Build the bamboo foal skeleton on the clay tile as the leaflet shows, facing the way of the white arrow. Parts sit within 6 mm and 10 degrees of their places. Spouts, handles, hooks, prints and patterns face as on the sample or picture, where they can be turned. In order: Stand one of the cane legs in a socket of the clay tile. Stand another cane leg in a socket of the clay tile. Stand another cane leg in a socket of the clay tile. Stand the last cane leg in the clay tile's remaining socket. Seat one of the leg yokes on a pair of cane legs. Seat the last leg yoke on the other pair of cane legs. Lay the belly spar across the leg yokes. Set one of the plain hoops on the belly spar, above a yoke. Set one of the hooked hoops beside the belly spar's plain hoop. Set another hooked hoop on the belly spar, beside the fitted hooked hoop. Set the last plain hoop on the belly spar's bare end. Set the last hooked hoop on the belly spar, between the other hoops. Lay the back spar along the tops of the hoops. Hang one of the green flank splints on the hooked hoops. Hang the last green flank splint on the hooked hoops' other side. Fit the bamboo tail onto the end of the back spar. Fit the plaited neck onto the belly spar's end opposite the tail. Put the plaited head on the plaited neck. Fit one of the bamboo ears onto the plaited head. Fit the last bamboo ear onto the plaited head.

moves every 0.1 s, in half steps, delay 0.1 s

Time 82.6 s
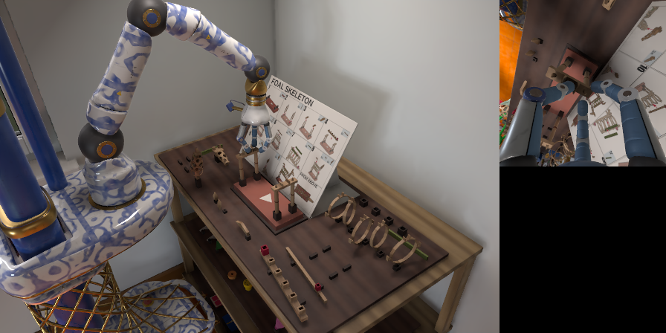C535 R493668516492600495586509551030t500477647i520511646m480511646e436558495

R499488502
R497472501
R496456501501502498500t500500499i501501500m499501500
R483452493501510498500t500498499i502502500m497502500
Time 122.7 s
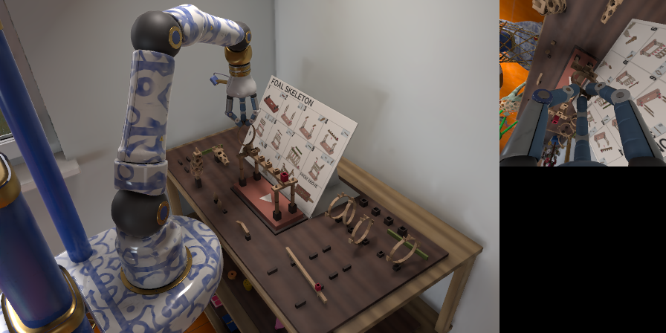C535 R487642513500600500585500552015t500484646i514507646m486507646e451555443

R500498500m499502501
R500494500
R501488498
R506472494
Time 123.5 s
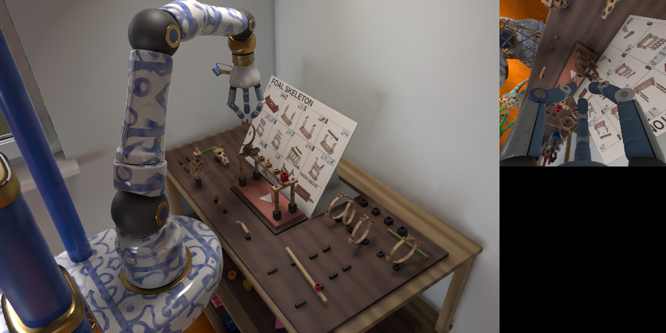C535 R491633508500600500585500553022t500481647i517509646m484510647e451554439

R575484427500494500500
R578496426500494500500
R580498425500494500500
R580502425498494499500
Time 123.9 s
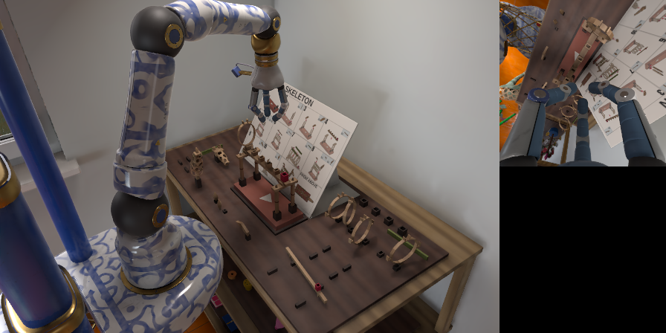C535 R507630494500600501583500556022t500481647i517509646m484510647e455551432

R578504424498494499500
R578516426498494499500
R577530430500494500500
R574546433500494500500
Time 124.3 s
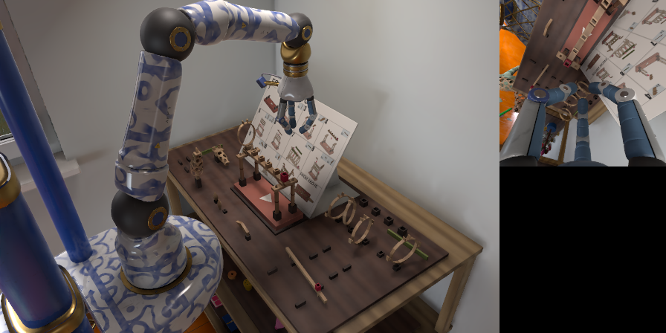C535 R524632478499600500580500560022t500481647i517509646m484510647e460551429

R569558436
R565568439499496497500
R565572441499496497500
R565572441501494498500
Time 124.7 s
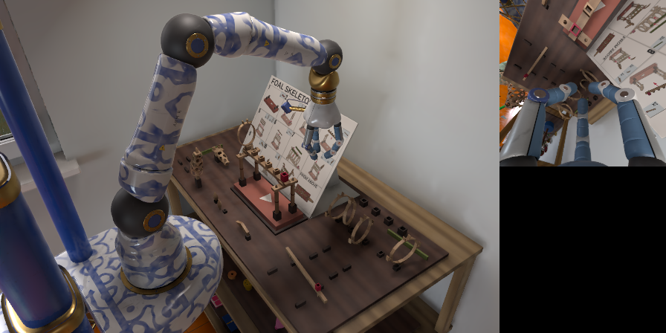C535 R538645464499600500578501563022t500481647i517509646m484510647e468554429

R562570442501494498500
R563570440
R565570441499496497500
R559566445
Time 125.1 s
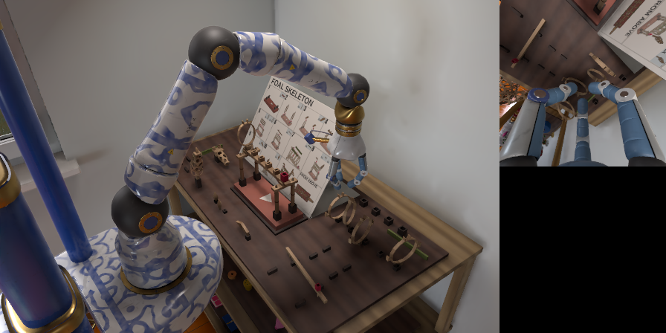C535 R552660451499600500576500566022t500481647i517509646m484510647e480561429

R550556453501496498500
R536540467
R521522481
R506508494
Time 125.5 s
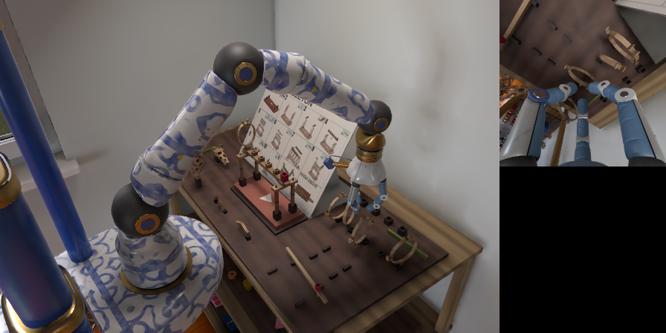C535 R561671443500600500574500567022t500481647i517509646m484510647e490568428

hold
hold
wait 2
R500510500
R500522500
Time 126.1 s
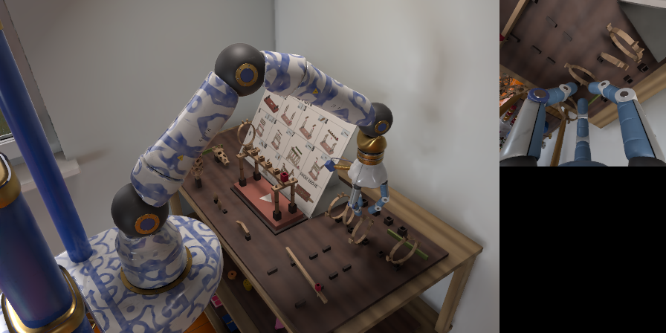C535 R562671442500600500574500567022t500481647i517509646m484510647e491569427

R500534500
R500538500t500503500i498499500m503498500
R500532500t500505500i496498500m504497500
R503518499t500505500m505497500
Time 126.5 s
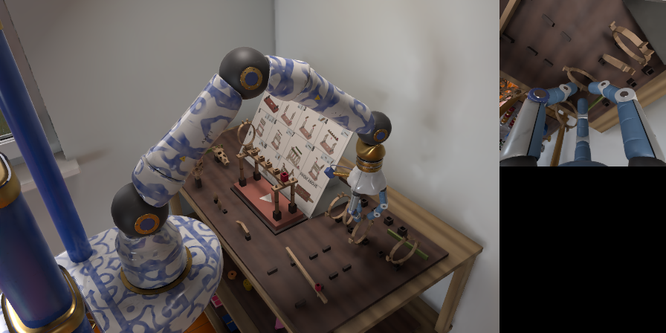C535 R561678442500600500574500567021t500482647i517509646m484509647e493571428

R501508498t500505500i496498500m505497500
Rt500505500i496498500m505497500
Rt500505500i496498500m505497500
Rt500505500i496498500m505497500
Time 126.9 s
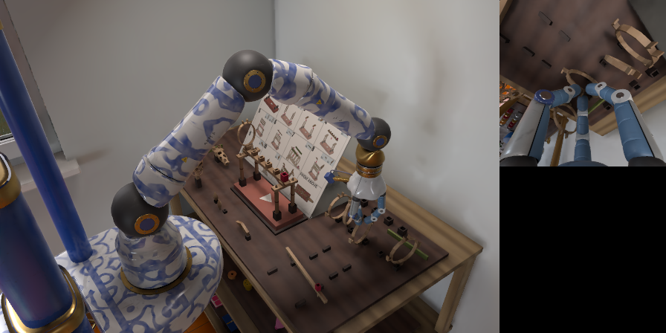C535 R562680442500600500574500567009t500488647i512506647m490506647e494572428

Rt500505500i499500500m501499500
Rt500502499i497499499m504498498
Rt500504497i493496496m508496495
Rt500504496i492495495m509495494
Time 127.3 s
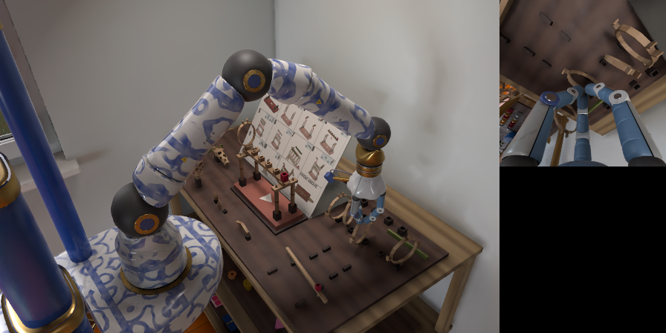C535 R562680442500600500574500567004t500493647i511506647m491505648e494572428

R500500500m508495495
R500498500t500504498i493497496m507496496
hold
hold
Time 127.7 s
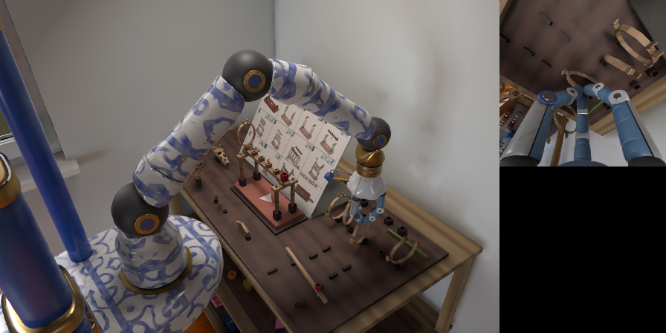C535 R562680442500600500574500567002t500492646i510505646m492503647e494572428

Ri494498497m506498497
Rt500502499i495498498m505498498
Rt500503499
hold
hold
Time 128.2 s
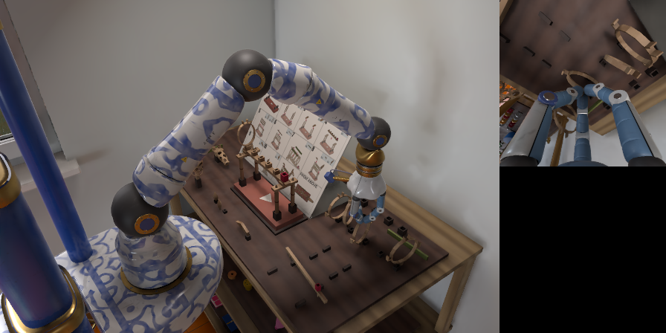C535 R562680442500600500574500567003t500492646i510505647m492504647e494572428

hold
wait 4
R500496500
R500488500
R500470500
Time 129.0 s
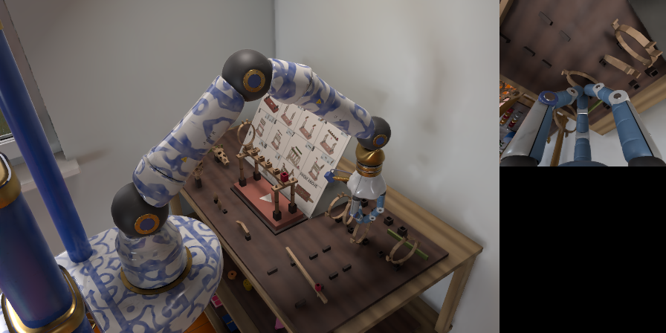C535 R562679442500600500574500567003t500492646i510505647m492504647e494572428

R495450503
R486430510499502502500
R474416521
R461414536499504502500m506496496
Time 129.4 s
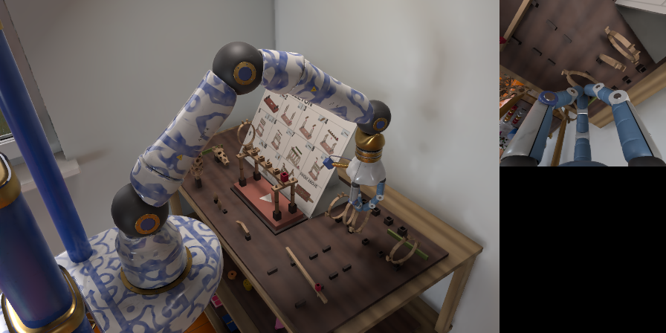C535 R560668444500600500575500567003t500492646i510505647m492504647e490568427

R448418545500506500500i494497497
R442424551499506502500t500504498i493497496m507496496
R439428554499506502500i493496496
R436430555501508503500
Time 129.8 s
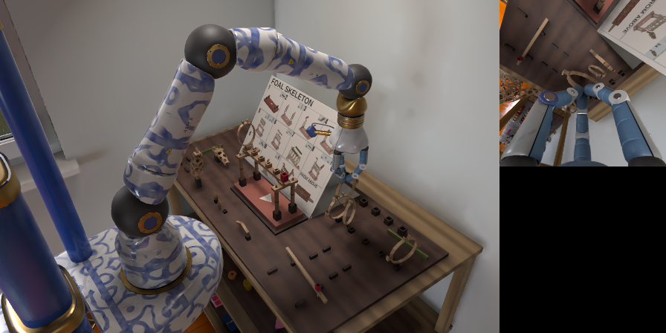C535 R549651453500600500577500564002t500492646i510505646m492503647e479559427

R434430557501508503500
R433438559501508504500
R432450562501508504500
R426468567499510502500
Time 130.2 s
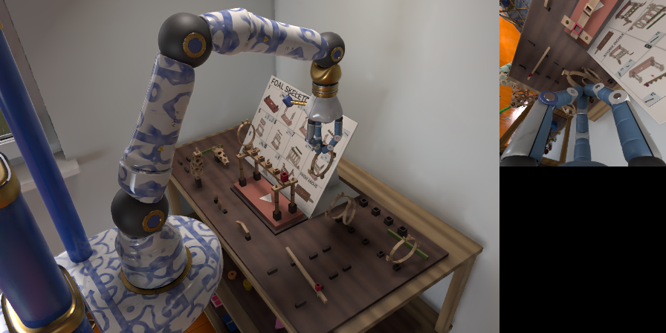C535 R535637466499600500581501559002t500492646i510505646m492503647e468553427

R421482570499510502500
R421492572501510504500
R421498570501510504500
R421500572501510503500e471498518
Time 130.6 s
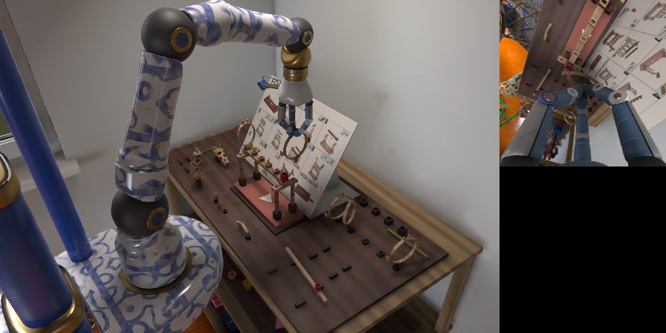C535 R521633479498600500584502554002t500492646i510505646m492503647e460551428

R421500572501510503500
R423500570501508503500
R426500567501508503500
R436502557499506502500
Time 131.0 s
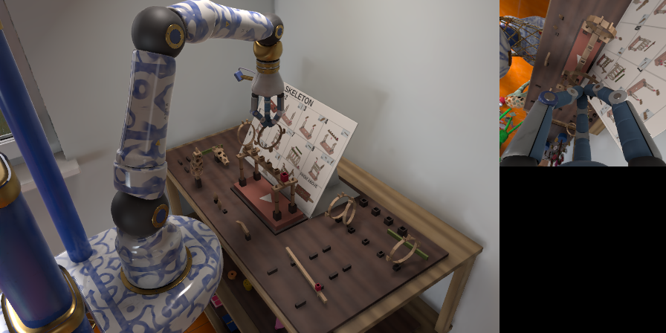C535 R502633496496600501588503547002t500492646i510505646m492503647e455551432

R448506545499506502500
R468510530
R485512514
R494508505
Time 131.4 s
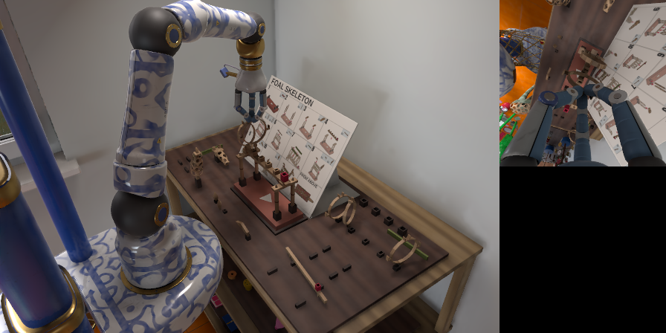C535 R493635504495600501590504544002t500492646i510505646m492503647e453552436

hold
R500500500
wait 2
R500502500
R500504500
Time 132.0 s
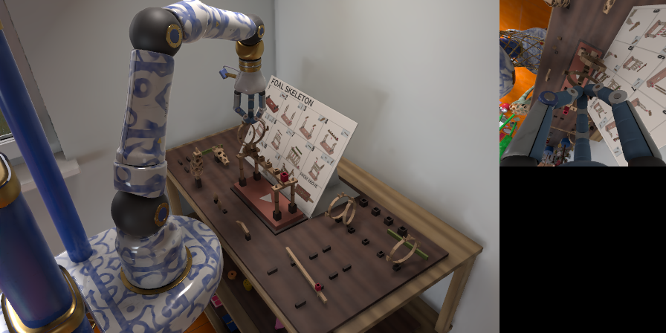C535 R492636504495600501590504544002t500492646i510505646m492503647e453552436

R500506500501500503500
R501510498
R503512499
R500512500
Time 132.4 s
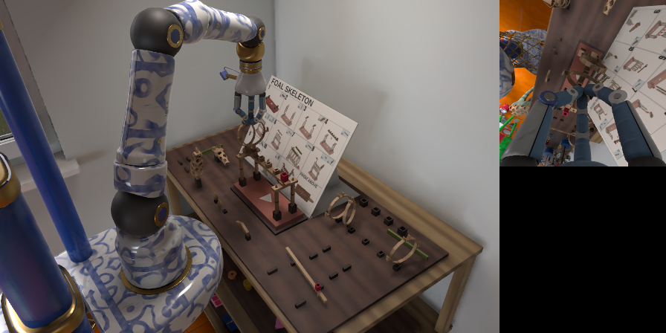C535 R492637504494600501590505544002t500492646i510505646m492503647e453553437

R500510500
R500510500
R500510500502502501500
R500500500500500500500
